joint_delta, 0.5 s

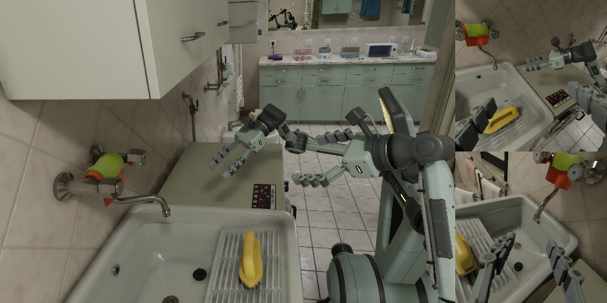R joints 89 19 -51 92 -116 74 22, 666 78 1087, 64 59 -49, 69 -72 3, 58. L joints 93 68 -22 115 -74 88 42, 438 238 1211, 72 -56 -40, -45 -82 34, 116. Torso joints 228. Camera 516 842 1532, 15 -88 -45, -99 -14 -5

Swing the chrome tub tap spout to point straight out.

R525342430246412432517500 L499500501500501499499500
